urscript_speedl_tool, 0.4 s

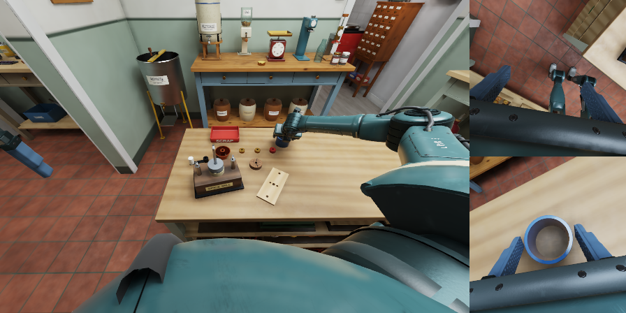R 243 489 612, 13 79 60, 98 1 -22, 80. L -421 233 167, 0 100 0, 92 0 39, 110. Base. Head -23 46. Camera 532, 0 72 70, 100 0 0

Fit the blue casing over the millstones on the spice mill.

speedl(in_tool([0.000, 0.000, 0.000, 0.00, 0.00, 0.00]), a=5) # right
rq_move(122) # right
speedl(in_tool([0.000, 0.000, 0.000, 0.00, 0.00, 0.00]), a=5) # left
rq_move(0) # left
set_base([0.000, 0.000, 0.000])
set_head([0.00, 0.00])
